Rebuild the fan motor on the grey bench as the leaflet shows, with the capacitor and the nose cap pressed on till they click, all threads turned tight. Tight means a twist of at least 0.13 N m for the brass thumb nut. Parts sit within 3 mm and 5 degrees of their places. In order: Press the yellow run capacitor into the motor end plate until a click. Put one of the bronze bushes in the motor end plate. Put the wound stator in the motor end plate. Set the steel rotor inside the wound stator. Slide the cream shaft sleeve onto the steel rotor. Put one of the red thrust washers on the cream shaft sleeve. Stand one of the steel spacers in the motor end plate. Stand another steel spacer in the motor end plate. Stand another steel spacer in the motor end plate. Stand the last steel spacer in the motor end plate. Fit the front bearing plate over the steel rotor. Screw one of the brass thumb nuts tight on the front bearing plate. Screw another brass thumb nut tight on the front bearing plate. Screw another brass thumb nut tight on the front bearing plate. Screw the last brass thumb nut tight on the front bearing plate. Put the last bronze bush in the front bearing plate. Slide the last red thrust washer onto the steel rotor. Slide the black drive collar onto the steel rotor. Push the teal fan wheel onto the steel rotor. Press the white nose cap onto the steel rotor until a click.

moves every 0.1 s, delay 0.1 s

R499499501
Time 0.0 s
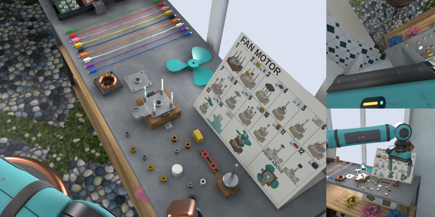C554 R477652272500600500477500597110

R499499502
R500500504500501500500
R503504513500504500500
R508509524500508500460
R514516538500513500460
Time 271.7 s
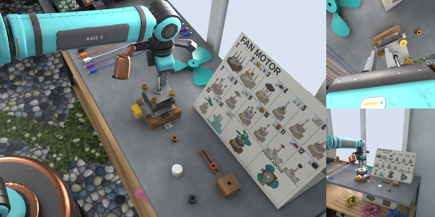C554 R496703425500600500526500403025

hold
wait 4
R500498499500523500500
R500498499500546500500
R500498499500566500500
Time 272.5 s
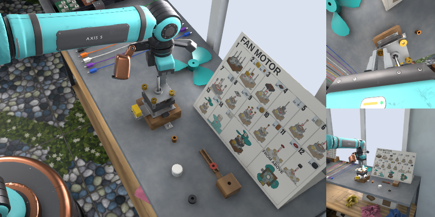C554 R496703425500600500523500403016

R500498499500572500500
R500498499500574499500
R500498499500574499500
R500498499500575499500
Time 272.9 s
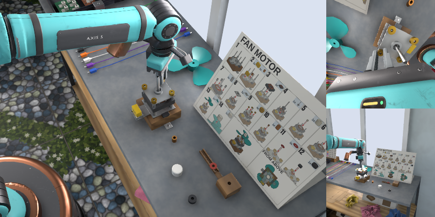C554 R496703425500600500449499414016

R500498499501574499500
R499498499501574499500
R499498499500574499500
R499498499500574499500
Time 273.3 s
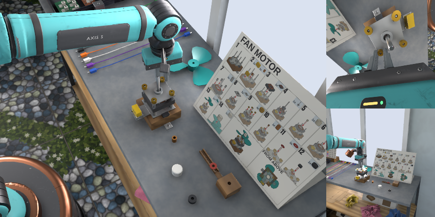C554 R496704425500600500402500480016

R499498499500574499500
R499498499500574499500
R499498499500574499500
R499498499500574499500
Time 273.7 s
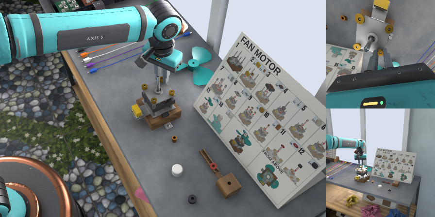C554 R497704425500600500426500568016

R499498499500573499500
R499498499500573500500
R499498499500573500500
R499498499500574500500
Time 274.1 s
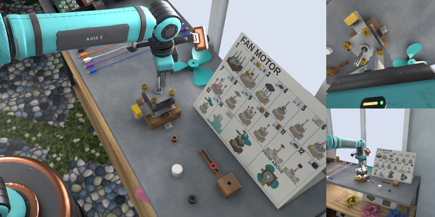C554 R497704425500600500490500599016

R499498499500574500500
R499498499499575500500
R499498499499575500500
R499498499499575500500
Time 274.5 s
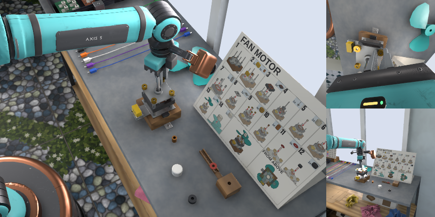C554 R496704425500600501566499575017

R499498499500570500500
R499498499500551500500
hold
hold
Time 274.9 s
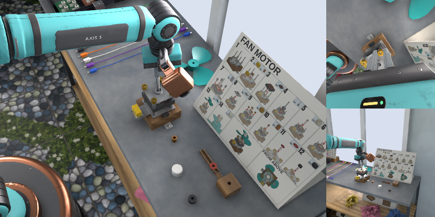C554 R496703425501600500600499506017

hold
hold
hold
R499499499500501500510
R499499499500501500508
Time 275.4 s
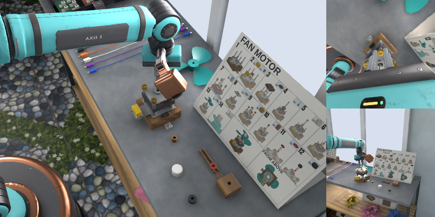C554 R496703425501600500600499498017

hold
hold
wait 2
R500496499
R500491498
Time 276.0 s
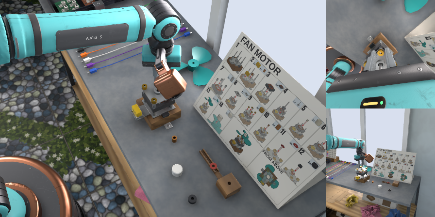C554 R496703424501600500600499497025

R500479496
R501465493500501500500
R502449489501503500500
R503440485500504500500
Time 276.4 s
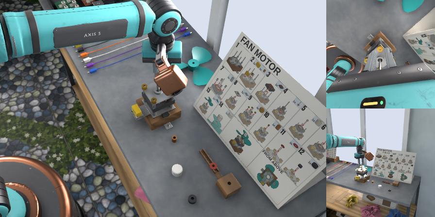C554 R497694423501600500600499496025

R505444477500506500500
R507458469500508500505
R509485460500510501500
R510510454500512501500
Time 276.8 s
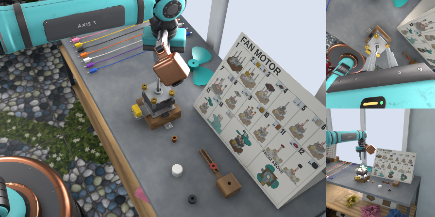C554 R499680416501600500599499489030

R510535455500511500500
R510551459500511500500
R508560464500509500500
R508565467500509500500
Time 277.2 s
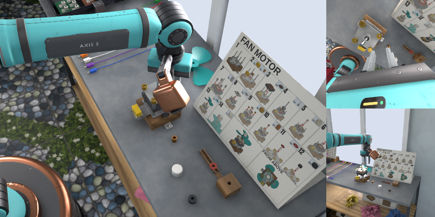C554 R502691402500600500597500477030

R507566468499508499500
R507565468499508499500
R506558472499507499500
R505549476500506500500
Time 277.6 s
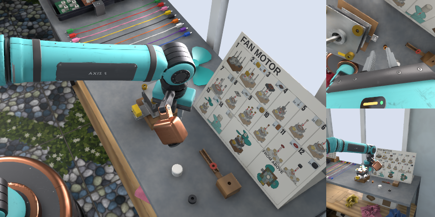C554 R505713392500600500595500468030

R503533484500504500500
R501520490500503500500
R500508495
hold
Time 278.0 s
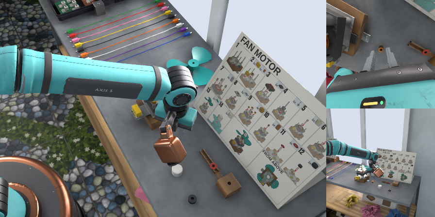C554 R506724386500600500593500463030

hold
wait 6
R499500501
R499503501
R499509500
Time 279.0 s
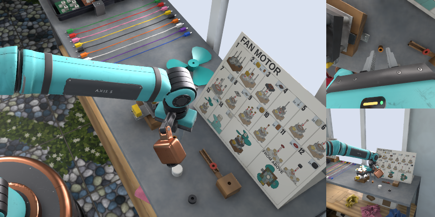C554 R506725386500600500593500463030

R499514500
R499514500
R500510500
hold
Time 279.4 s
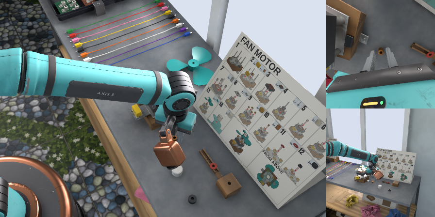C554 R506729386500600500593500463030

hold
hold
R499499500500500500470
hold
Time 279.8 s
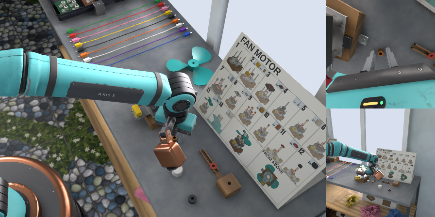C554 R506730386500600500593500463028

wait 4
R499497500
R498493501
R497483503
R496472507
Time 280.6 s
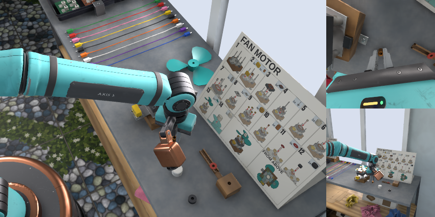C554 R506729387500600500593500463015

R494458512
R491448518
R489441522
R487438526
